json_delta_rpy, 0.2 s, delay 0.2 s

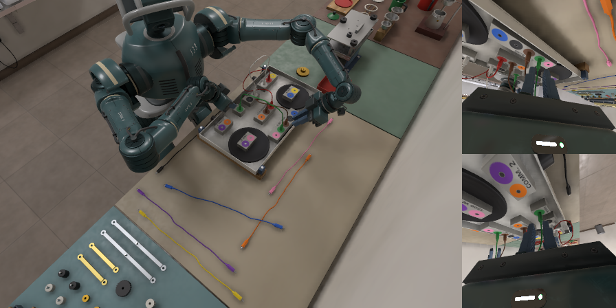R 250 112 124, 7 61 -79, -99 11 0, 16. L 471 237 123, -48 -39 -78, 63 -77 0, 16. Base. Camera 779 -360 924, -39 34 -86, 67 74 0

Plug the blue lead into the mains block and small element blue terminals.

{"right": {"position": {"x": 2.2, "y": -9.1, "z": -4.4}, "rotation": {"roll": -6.4, "pitch": 1.3, "yaw": -5.1}, "grip": 0.29}, "left": {"position": {"x": 5.6, "y": -8.2, "z": -4.2}, "rotation": {"roll": 3.8, "pitch": -5.1, "yaw": -2.4}, "grip": 0.29}}
